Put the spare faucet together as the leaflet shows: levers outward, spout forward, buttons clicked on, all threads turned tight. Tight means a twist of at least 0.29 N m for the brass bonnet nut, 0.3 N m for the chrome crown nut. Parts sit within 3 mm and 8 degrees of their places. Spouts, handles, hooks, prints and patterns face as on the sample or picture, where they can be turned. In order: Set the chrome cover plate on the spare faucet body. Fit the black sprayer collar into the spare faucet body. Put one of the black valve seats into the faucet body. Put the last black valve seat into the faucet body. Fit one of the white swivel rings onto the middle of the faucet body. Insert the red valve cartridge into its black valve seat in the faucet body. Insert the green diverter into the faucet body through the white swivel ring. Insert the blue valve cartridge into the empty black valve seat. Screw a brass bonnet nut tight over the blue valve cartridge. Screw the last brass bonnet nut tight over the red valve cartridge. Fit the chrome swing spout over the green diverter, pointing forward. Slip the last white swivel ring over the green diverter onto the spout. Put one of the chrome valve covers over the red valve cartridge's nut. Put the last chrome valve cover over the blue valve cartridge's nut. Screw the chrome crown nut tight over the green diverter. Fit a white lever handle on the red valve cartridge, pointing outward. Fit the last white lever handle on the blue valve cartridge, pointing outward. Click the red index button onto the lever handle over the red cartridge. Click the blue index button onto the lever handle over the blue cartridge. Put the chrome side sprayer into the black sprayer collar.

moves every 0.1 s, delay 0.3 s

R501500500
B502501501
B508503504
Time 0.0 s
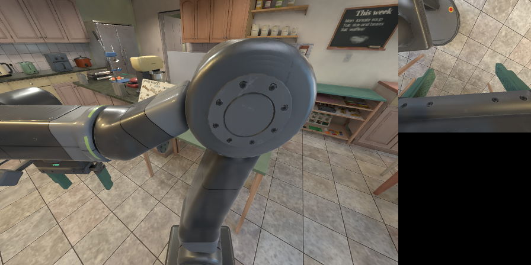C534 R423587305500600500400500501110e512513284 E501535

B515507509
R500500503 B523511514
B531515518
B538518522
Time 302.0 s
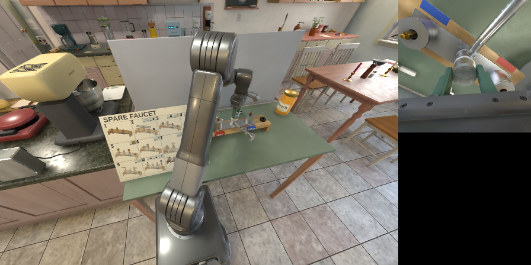C546 R556629408500600500441500419042e511527340 E486546

R499499499500553500500
R499499499500553500500
R499499499500553500500
R499499499500552500500
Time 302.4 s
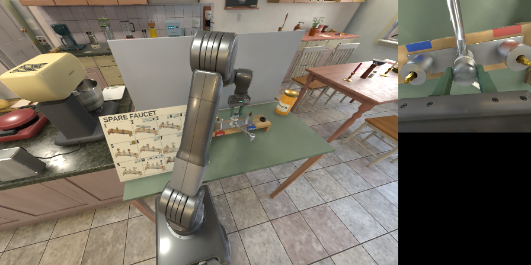C546 R556629408500600500400500493042e511527340 E486546

R499499499500552500500
R499499499500552500500
R499499499500553500500
R500499499500553500500
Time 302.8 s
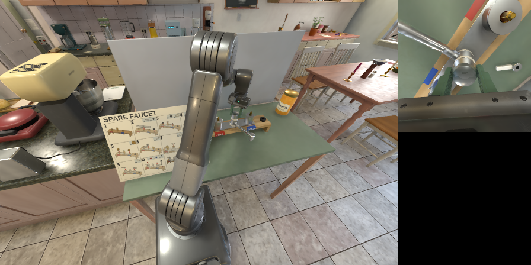C546 R556629408500600500424500565042e511527340 E486546

R500499499501552500500
R500499499501552500500
R499499499501553500500
R499499499501553500500
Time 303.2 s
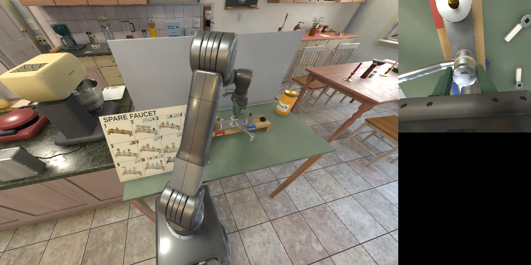C546 R556629408500600500492500600042e511527340 E486546

R499499499501552500500
R499499498501552500500
R499499498501553500500
R499499498500548500500
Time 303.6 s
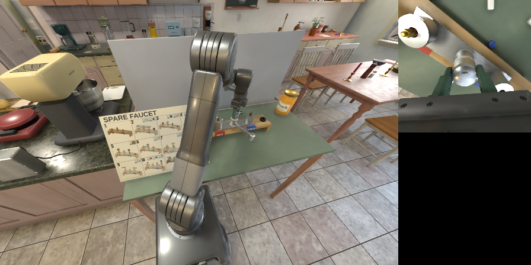C546 R556629408500600500564500577042e511527340 E486546

R499499498500537500500
R499499498500525500500
hold
R499499498500503500500
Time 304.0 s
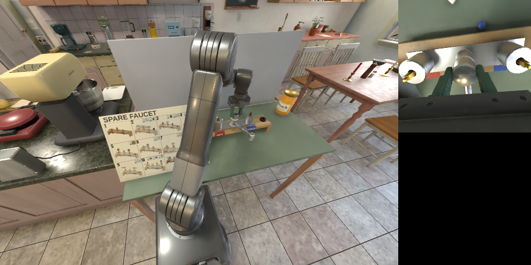C546 R556629408500600500598500520042e511527340 E486546

hold
hold
R499499498500500500510
hold
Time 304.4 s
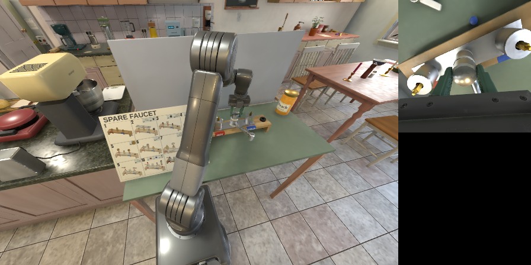C546 R556629408500600500600500490042e511527340 E486546

hold
hold
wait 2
R500499500501490500500
R500499499501469500500
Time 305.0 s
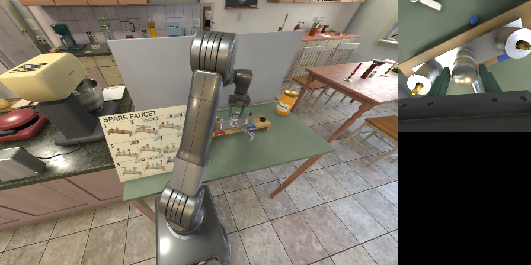C546 R556629408500600500600500490052e511527340 E486546

R499499499500453500500
R499499499500447500500
R499499499500446500500
R499499498500446500500
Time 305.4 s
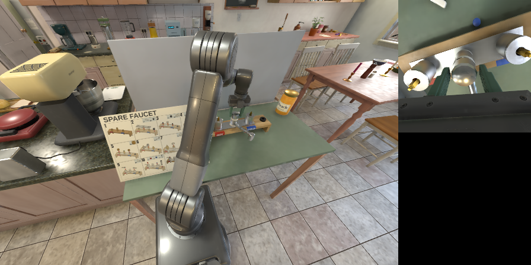C546 R557629408500600500599500511052e511527340 E486546

R499499499501446499500
R499499499501446500500
R499499499500446500500
R500500499500446500500
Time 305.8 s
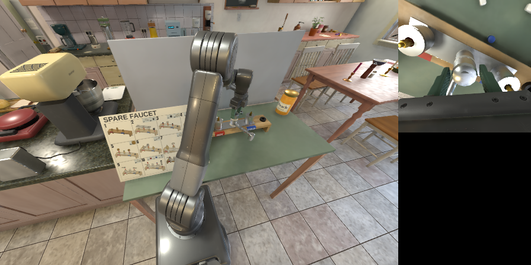C546 R556629408500600500562500578052e511527340 E486546

R499499499500446499500
R499499498500447499500
R499499498500447500500
R500499499500446500500
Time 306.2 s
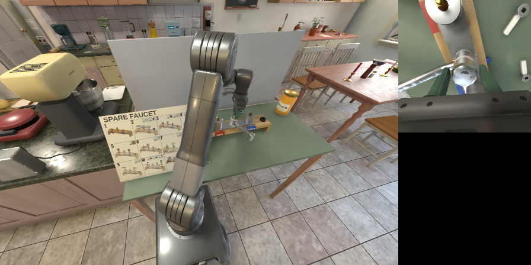C546 R556629408499600500487500599052e511527340 E486546

R499499499500446500500
R499499499500446500500
R499499498500446500500
R499499498500446500500
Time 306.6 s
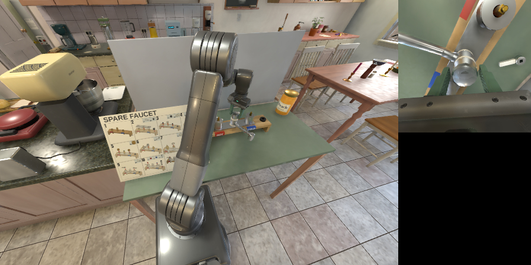C546 R557629408500600500427500568052e511527340 E486546

R499499498501446500500
R499499499501446500500
R499499499500452499500
R499499499500462499500
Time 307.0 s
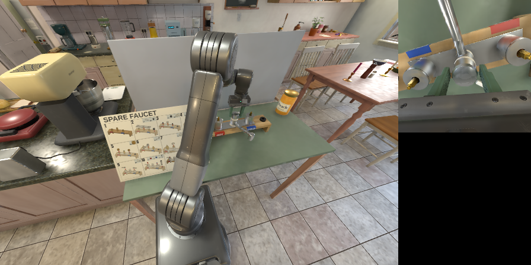C546 R556629408499600500401499485052e511527340 E486546

R499499499500475500500
R500499499500488500500
hold
hold
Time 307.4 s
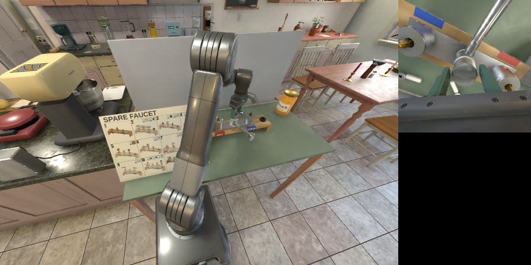C546 R556629408500600500434500425052e511527340 E486546

R499499498500501500460
R499499498500500500460
R499499499501500500460
R499499499501500500460
R499499499500503500490
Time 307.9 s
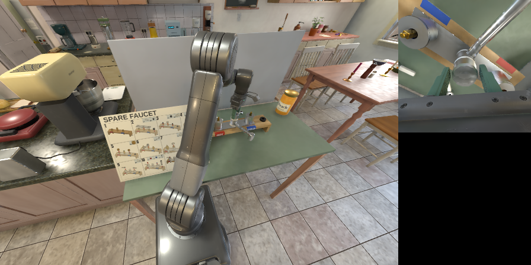C546 R556629408500600500442499419052e511527340 E486546

R499499499500520500490
R499499499500540500490
R499499499500551500500
R499499499500553500500
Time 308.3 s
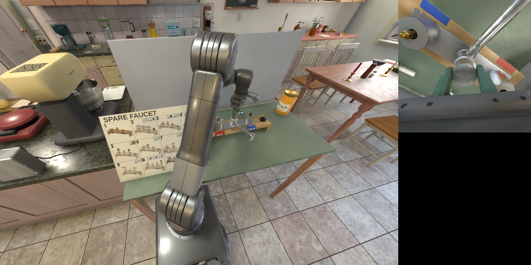C546 R556629408499600500441499419042e511527340 E486546

R499499499500553500500
R499499499500553500500
R499499499500553500500
R499499499500554500500
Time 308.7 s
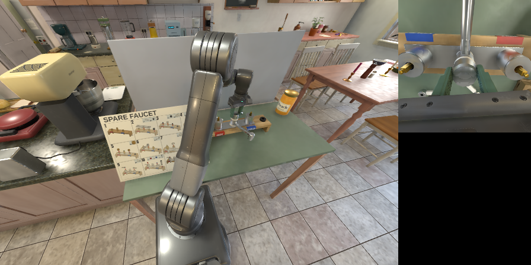C546 R556629408499600500407499465042e511527340 E486546

R499499499500554500500
R500499499500553500500
R500499499500551500500
R500499499500549500500
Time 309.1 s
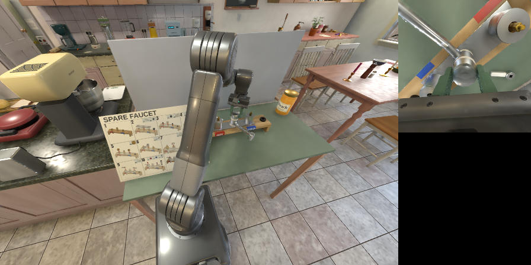C546 R556629408500600500413500550042e511527340 E486546

R500499499500541500500
R500499499500532500500
R500499499500528500500
R500499499500527500500
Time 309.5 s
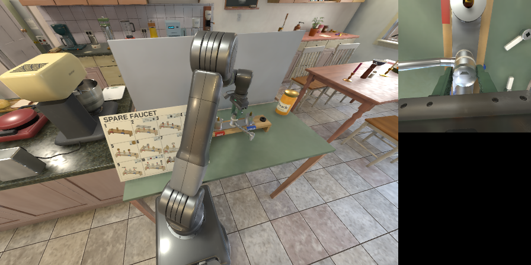C546 R557629408500600500471500596042e511527340 E486546

R500499499500526500500
R500499499500526500500
R500499499500526500500
R500499498500527501500
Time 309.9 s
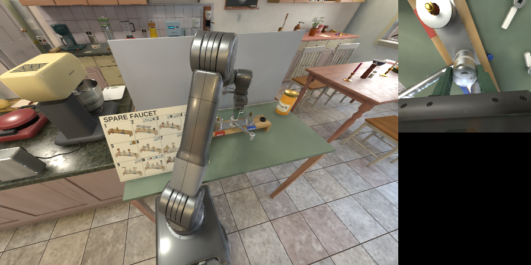C546 R557629408500600500511500599042e511527340 E486546

R500499498500527501500
R500499498500527500500
R500499498500531500500
R500499498500535500500
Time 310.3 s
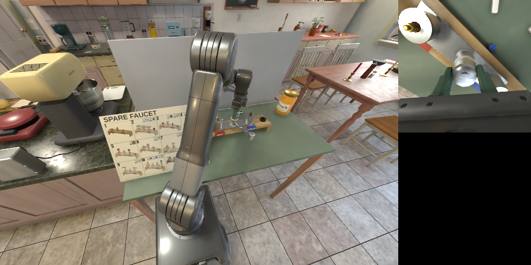C546 R557629408500600500552500585042e511527340 E486546

R500499498500531500500
R499499499500489500500
hold
hold
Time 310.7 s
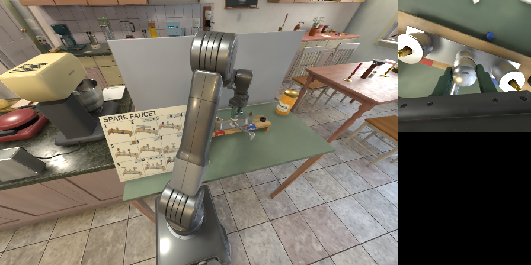C546 R557629408500600500583500556042e511527340 E486546

hold
hold
R499499499500502500500
R499499499500507500500
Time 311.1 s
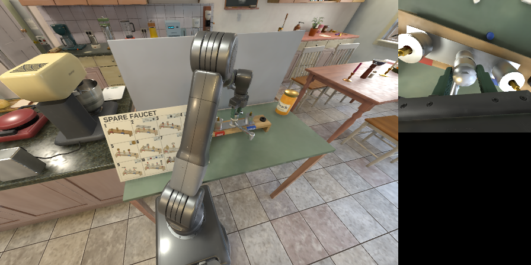C546 R556629408500600500579500562042e511527340 E486546

R499499499500508500500
hold
hold
R500499498500503500511
hold
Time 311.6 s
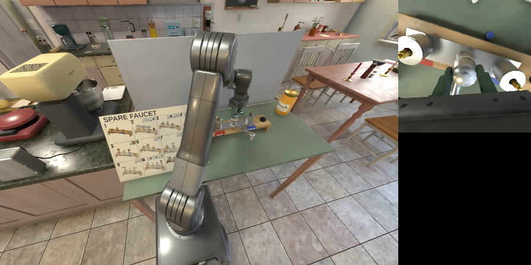C546 R556629408500600500581500559042e511527340 E486546

hold
hold
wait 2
R498497499
R498486499
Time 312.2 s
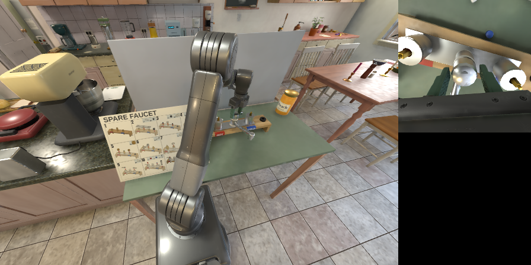C546 R557629408500600500582500557053e511527340 E486546

R500475501501501500500
R506472512502502500500
R513476526502504501500
R519491538502505502500
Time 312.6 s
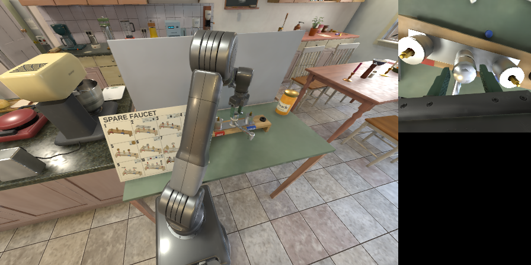C546 R556625408500600500582500557053e511526339 E486546

R522506544503506502500
R522516545505507502500
R522519544506508502500
R522520543505509502500
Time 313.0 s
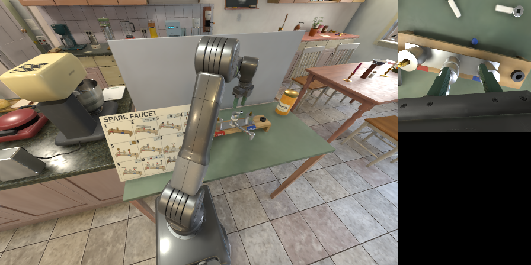C546 R563619421498600503586500552053e514530344 E486546

R521522544505509502500
R521524543506508502500
R520526541506507501500
R519528538505507501500
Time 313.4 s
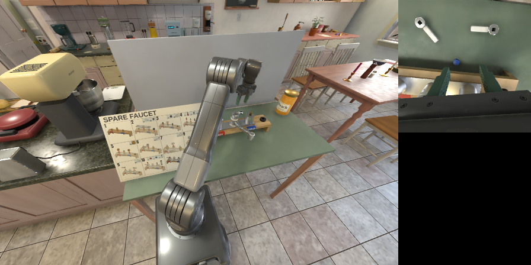C546 R572627441495599510591500541053e522546358 E486546

R517530533504506501500
R512529523504505500500
R506524513503503500500
R502513506
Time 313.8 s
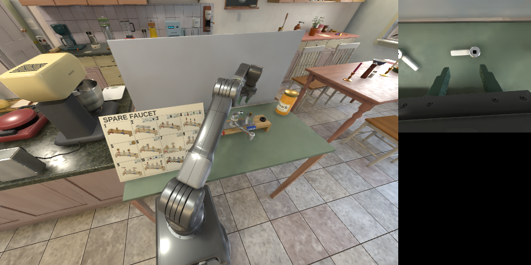C546 R581639458494598517595500531053e529569371 E486546

R501506501
R500501499
hold
hold
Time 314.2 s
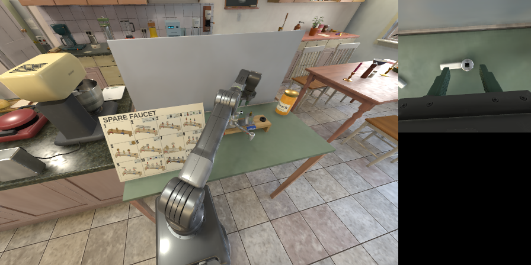C546 R584648464494598520596500527053e532584376 E486546

R499505498500500500490
R500513498
R501521498501499500500
R502525498501498500500
R501522498
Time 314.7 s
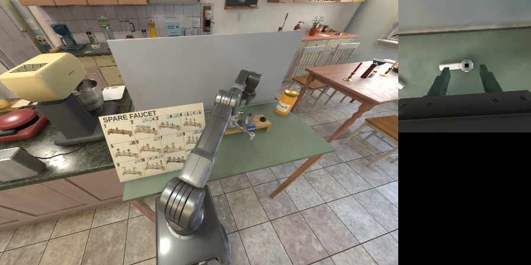C546 R584649464495598520596500527053e533584376 E486546

R500516498
R500509498
R500505498
R499502499
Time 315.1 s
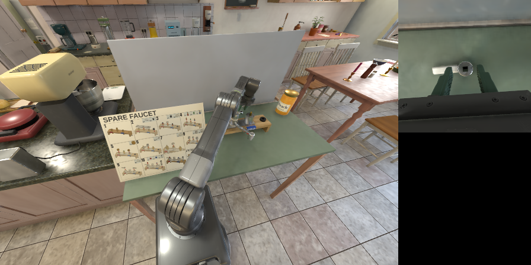C546 R585659463494598520596500529043e534588377 E486546

hold
hold
hold
R499499498500500500460
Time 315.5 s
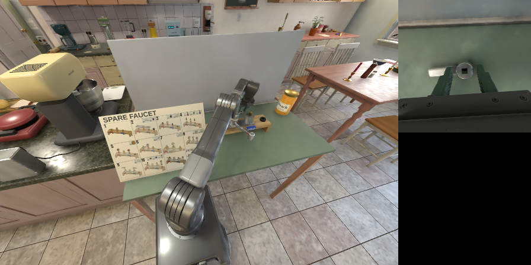C546 R585662463494598520596500529043e534589377 E486546

R499499498500500500460
R499499499500500500460
R500499499500500500463
hold
R499499498
R498493498
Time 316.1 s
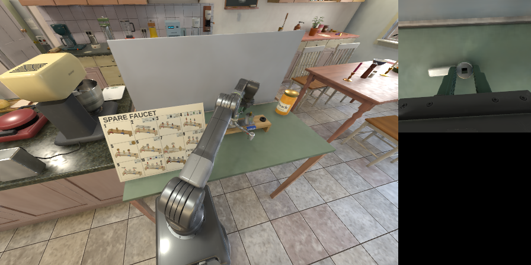C546 R585662463494598520596500529030e534589377 E486546

R498481497
R493469491
R485462481
R477460473
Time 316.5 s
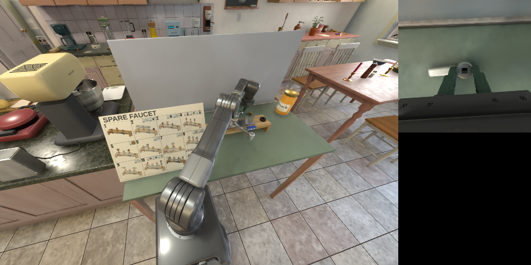C546 R585662463494598520596500529029e534589377 E486546

R473464468
R471470465499501500500
R470474463
R470475462500501500500
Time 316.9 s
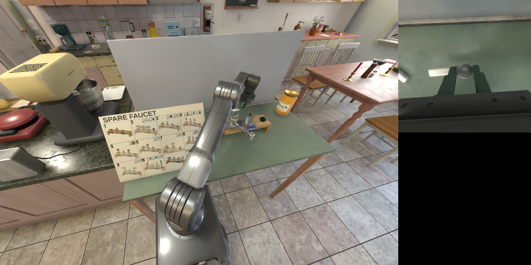C546 R579648457494598521596500529029e530569371 E486546

R469476462500501500500
R469476462
R469477462499501500500
R469477462
